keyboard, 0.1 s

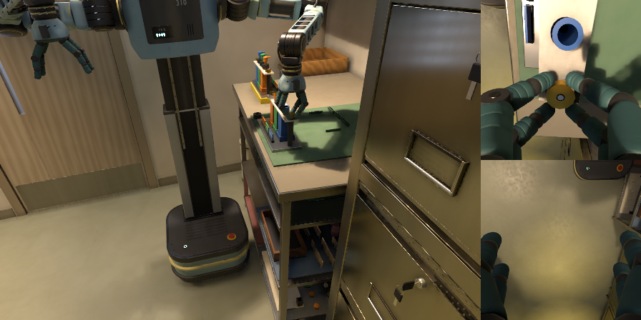R -515 193 857, 0 100 0, 97 0 22, 112, tips 19 -66 131, 19 66 131, -19 66 131, -19 -66 131. L 148 396 934, 1 100 0, 98 -1 22, 10, tips 19 12 131, 19 -14 131, -19 -14 131, -19 13 131. Base. Camera 1402, -3 52 85, 100 6 0

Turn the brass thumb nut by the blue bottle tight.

L> e11 x6
